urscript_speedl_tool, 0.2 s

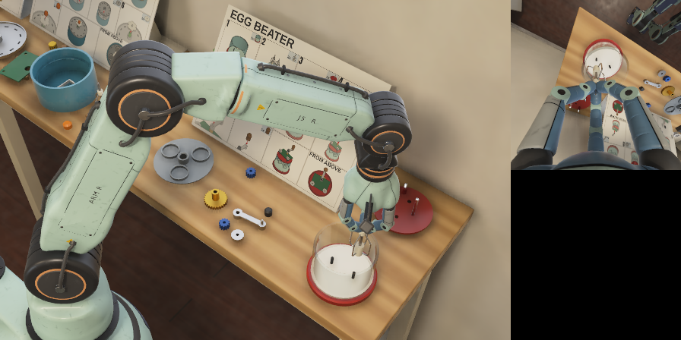R 188 967 699, 1 100 0, -74 0 67, 0, tips 0 -8 146, 7 4 146, -7 4 146. Base. Camera 1170, 0 76 65, 100 0 0

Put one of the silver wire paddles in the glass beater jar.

speedl(in_tool([-0.002, 0.003, 0.021, 0.01, 0.02, -0.04]), a=5)
rq_move(243)
set_thumb([0.000, 0.000, 0.000])
set_index([0.000, 0.000, 0.000])
set_middle([0.000, 0.000, 0.000])
set_base([0.000, 0.000, 0.00])
